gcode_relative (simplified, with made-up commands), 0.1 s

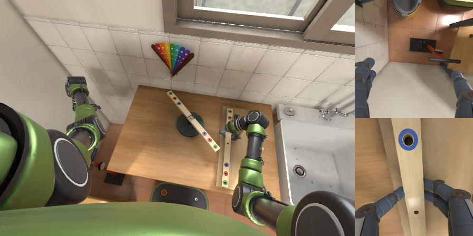R 485 -212 37, -1 -2 -100, -2 -100 2, 25, tips 0 -21 144, 12 21 146, -12 21 146. L 442 593 63, 0 0 -100, -100 0 0, 126, tips 0 75 145, 12 -74 147, -12 -74 147. Camera 97 13 908, 46 9 -88, 19 -98 0

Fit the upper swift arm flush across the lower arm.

T1 G91 G1 X1.5 Y1.8 Z20.6 A-0.4 B-0.3 C-1.5 S10.5
